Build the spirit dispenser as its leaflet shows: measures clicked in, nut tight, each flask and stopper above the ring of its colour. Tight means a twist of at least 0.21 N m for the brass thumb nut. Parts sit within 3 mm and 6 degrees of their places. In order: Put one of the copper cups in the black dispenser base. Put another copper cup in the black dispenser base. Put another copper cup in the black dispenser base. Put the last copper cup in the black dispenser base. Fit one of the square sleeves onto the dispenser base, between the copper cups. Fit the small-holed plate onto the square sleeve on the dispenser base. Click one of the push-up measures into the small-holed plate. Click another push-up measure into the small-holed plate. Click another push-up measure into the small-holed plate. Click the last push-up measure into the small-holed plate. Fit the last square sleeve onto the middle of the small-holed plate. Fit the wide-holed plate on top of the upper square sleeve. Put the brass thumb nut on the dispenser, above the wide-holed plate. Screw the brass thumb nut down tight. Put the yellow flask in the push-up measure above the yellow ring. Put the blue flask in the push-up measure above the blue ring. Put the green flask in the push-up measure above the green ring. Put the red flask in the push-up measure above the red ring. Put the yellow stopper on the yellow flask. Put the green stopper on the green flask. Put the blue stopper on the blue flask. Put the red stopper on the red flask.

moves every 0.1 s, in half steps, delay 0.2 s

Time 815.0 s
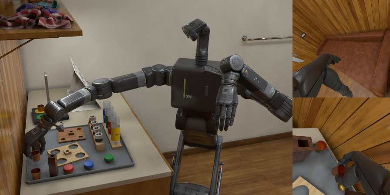C522 R375691556489599513421500438030t515523624i524568625m506568625r490542556l478542551e444640630 L572631522500600501530499595096t515512623i521394624m504394625r487393622l472396602e644628548

R521424595500542500500t501515497m500494497
R514436602500542498500r500501500
R507444607500542498500
R494456613502542498500
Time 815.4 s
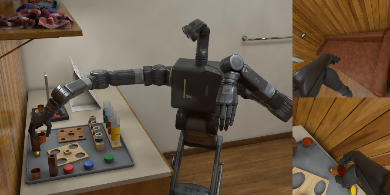C522 R379676573493599515408499461029t515523624i524568625m506568625r490543556l478542551e438633646 L572631522500600500530500595096t515512623i521394624m504394625r487393622l472396602e644628548

R483466613502542498500
R471478617502544498500
R463488615500542498500
R453500613500540500500
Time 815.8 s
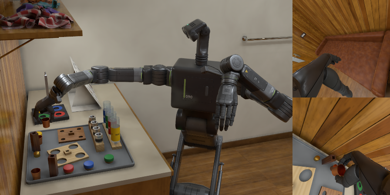C522 R376668598499599517400500493029t515523624i524568625m506568625r490543556l478542551e437631663 L572631522500600501530499595096t515512623i521394624m504394625r487393622l472396602e644628548

R449508611500540500500
R448516606502538500500
R446522604502536500500
R446526604500532500500
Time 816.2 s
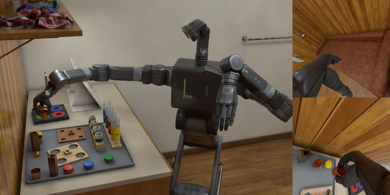C522 R368670618503599516402500517029t515523624i524568625m506568625r490543556l478542551e437631669 L572631522500600500530500595096t515512623i521394624m504394625r487393622l472396602e644628548

R448528606500532500500
R450530607500528500500
R454532605500526502500
R458534606500522502500
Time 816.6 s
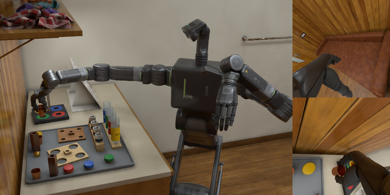C522 R356677641508599515409501541029t515523624i524568625m506568624r490543556l478542551e438632672 L572631522500600500530500595096t515512623i521394624m504394625r487393622l472396602e644628548

R464534607502520502500
R470536606502516500500
R476536597500512500500
R484530574500508502500
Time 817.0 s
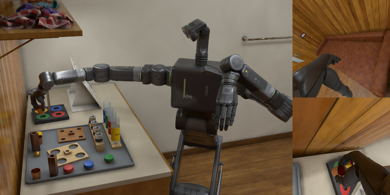C522 R348683660509599514415501553029t515523624i524568625m506568624r490543556l478542551e438633673 L572631522500600500530500595096t515512623i521394624m504394625r487393622l472396602e644628548

R493524548
R500514522
R502506509
hold
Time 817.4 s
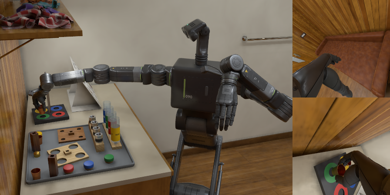C522 R345690673510599513418501557029t515523624i524568625m506568624r490543556l478542551e438634673 L572631522500600500530500595096t515512623i521394624m504394625r487393622l472396602e644628548

hold
hold
R504496499
hold
hold
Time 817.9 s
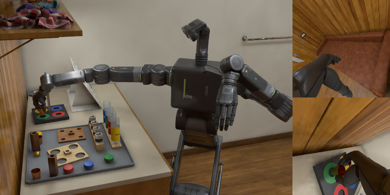C522 R345691674510599514418500557029t515523624i524568625m506568624r490543556l478542551e438635673 L572631522500600500530500595096t515512623i521394624m504394625r487393622l472396602e644628548

hold
hold
Re496492491
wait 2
Re495496493
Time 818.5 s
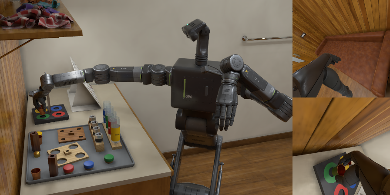C522 R345691674510599514418500557029t515523624i524568625m506568624r490543556l478542551e438634673 L572631522500600501530499595096t515512623i521394624m504394625r487393622l472396602e644628548

hold
hold
hold
hold
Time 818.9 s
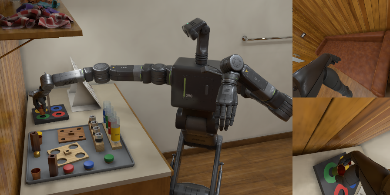C522 R345691673510599514418500557029t515523624i524568625m506568624r490543556l478542551e438633672 L572631522500600500530500595096t515512623i521394624m504394625r487393622l472396602e645627549

R504500501498500502500
R506504501495500503500
R506508501495500503500
R506510501495500503500
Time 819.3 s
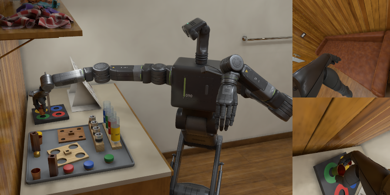C522 R345691673509599513418500557029t515523624i524568625m506568624r490543556l478542551e438633673 L572631522500600501530499595096t515512623i521394624m504394625r487393622l472396602e645627549

R504514499
R504514501
R504514501
R504510501
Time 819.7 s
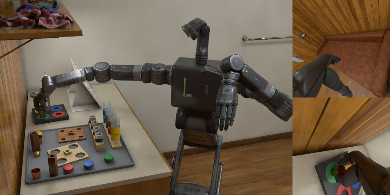C522 R345694673507599510418500557029t515523624i524568625m506568624r490543556l478542551e438633676 L572631522500600500530500595096t515512623i521394624m504394625r487393622l472396602e645627549

hold
R502498500
hold
hold
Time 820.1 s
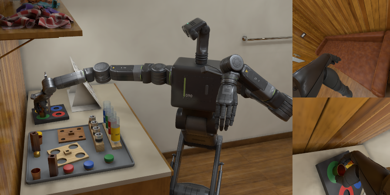C522 R345697673507599510418500557029t515523624i524568625m506568624r490543556l478542551e438633675 L572631522500600500530500595096t515512623i521394624m504394625r487393622l472396602e645627549

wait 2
R504498499
hold
R504498499t500515497i499491498m500495499
R502498498
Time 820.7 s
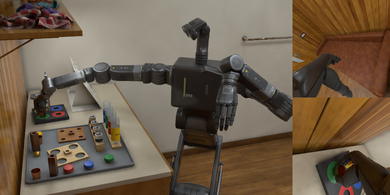C522 R345697673507599510418500557029t515523624i524568625m506567624r490543556l478542551e438634675 L572631522500600500530500595096t515512623i521394624m504394625r487393622l472396602e645627549

hold
hold
hold
Rt501508498i500496499m500497499
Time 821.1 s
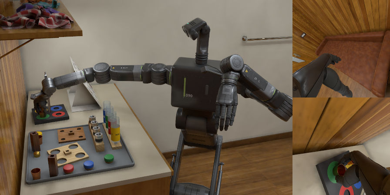C522 R345697673507599510418500557029t514523624i524568625m506568625r490543556l478542551e438634675 L572631522500600500530500595096t515512623i521394624m504394625r487393622l472396602e645627549

Rt501500500i500500501m500499500
Rt500499500i500501500m500501500
Rt500499500i500502500m500502500
R504494499t500498500i500502499m500503500
Rt500497500i500503500m500503500
Rt501493500i500508500m500508500r500498503l500499503
Rt501492500i500510500m500509500r500497504
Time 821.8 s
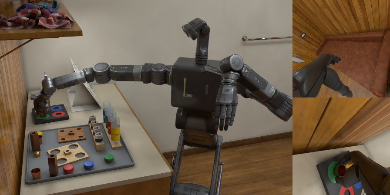C522 R345697673507599510418500557035t514521624i524571625m506571625r490543556l478542551e438634675 L572631522500600500530500595096t515512623i521394624m504394625r487393622l472396602e645627549

Rr500498505l501498506
Rr500498504l501499504
Rr500500505l500500503
R502482500r500500504l500500502
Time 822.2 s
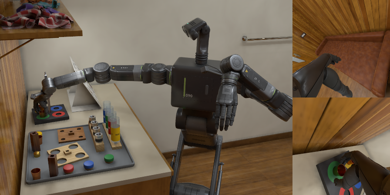C522 R345696673507599510418500557052t515513624i524581625m506580625r490540561l479540556e438633675 L572631522500600500530500595096t515512623i521394624m504394625r487393622l472396602e645627549

R503458496
R507444473500498502500r500500502l500500501
R512450435498496502500l500500501
R518464404498494502500
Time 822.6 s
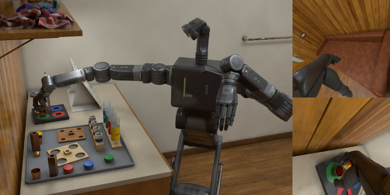C522 R345692672507599510418500557053t515512624i524581625m506580625r490540565l478540558e438633676 L572631522500600500530500595096t515512623i521394624m504394625r487393622l472396602e645627549

R522474388495490503500
R525478387493488505500
R528478389491486504500
R532478392489484506500
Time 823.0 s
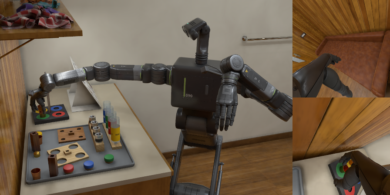C522 R348685653505600508415500552053t515512624i524581625m506580625r490540566l478540559e438631674 L572631522500600501530499595096t515512623i521394624m504394625r487393622l472396602e645627549

R536476395487480506500
R537476397485478505500
R537474395483476505500
R539476397482476507500
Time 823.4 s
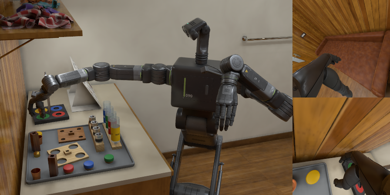C522 R354681631500600501409500541053t515512624i524581625m506580625r490540566l478540559e438631673 L572631522500600501530499595096t515512623i521394624m504394625r487393622l472396602e645627549

R541476396482474507500
R541478396481474505500
R541478396479472502500e497494483
R541482398479472502500e498494479
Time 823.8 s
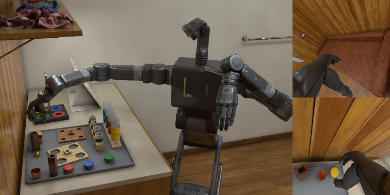C522 R362677610497599489403500525053t515512624i524581625m506580625r490540566l478540559e438631672 L572631522500600501530499595096t515512623i521394624m504394625r487393622l472396602e645627549

R541484398479472502500e498496477
R541490398479474502500
R539492397480474500500
R537496395482474501500
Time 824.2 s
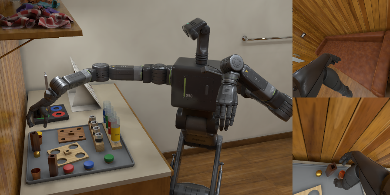C522 R370674588499597475400500506053t515512624i524581625m506580625r490540566l478540559e437630667 L572631522500600500530500595096t515512623i521394624m504394625r487393622l472396602e645627549

R536502395482474499500
R533508396482476499500
R529514396484478499500
R525522395484482499500
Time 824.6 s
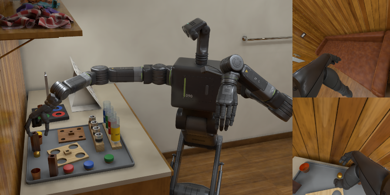C522 R377674566505593463401501488053t515512624i524581625m506580625r490540566l478540559e437631658 L572631522500600500530500595096t515512623i521394624m504394625r487393622l472396602e645627549

R523530394486484497500
R518536400488486498500
R513542405492488499500
R510542425494492499500
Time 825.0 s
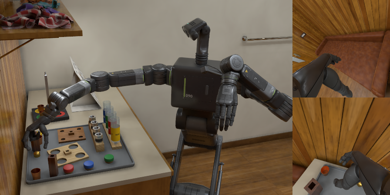C522 R382679544512589455403501475053t515512624i524581625m506580625r490540566l478540559e439635643 L572631522500600500530500595096t515512623i521394624m504394625r487393622l472396602e645627549

R505536448496496501500
R503522474496498501500
R501510492
R502500500
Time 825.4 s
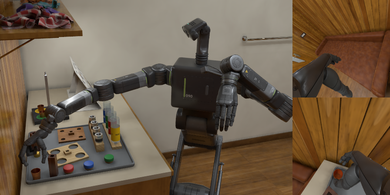C522 R383688530515587453405500470053t515512624i524581625m506580625r490540566l478540559e447640625 L572631522500600501530499595096t515512623i521394624m504394625r487393622l472396602e645627549

R502498502
hold
hold
hold
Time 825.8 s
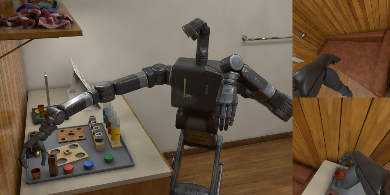C522 R383689529515586452405500470053t515512624i524581625m506580625r490540566l478540559e448641622 L572631522500600500530500595096t515512623i521394624m504394625r487393622l472396602e644627549

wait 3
R503496505
R503494505
hold
hold
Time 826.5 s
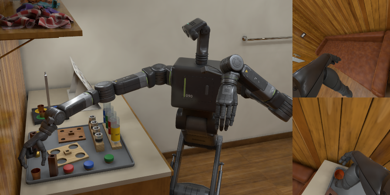C522 R383689529515586452405500470053t515512624i524581625m506580625r490540566l478540559e448641622 L572631522500600501530499595096t515512623i521394624m504394625r487393622l472396602e644627549

R504496503
hold
R504500503t500501500
R504512503t501505500i500497500m500498500r500500499
R506526503t500502500i500498500m500499500r500501500
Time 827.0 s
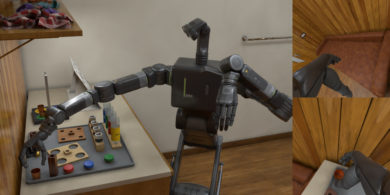C522 R383689530515586452405500470053t515512624i524581625m506580625r490540566l478540559e448641623 L572631522500600501530499595096t515512623i521394624m504394625r487393622l472396602e645627549

R506536503t500505500i500497500m500497500r500500499
R504534503t500499500i499500500m501500500r500500501
R504528503
R504520501i500501500m500501500
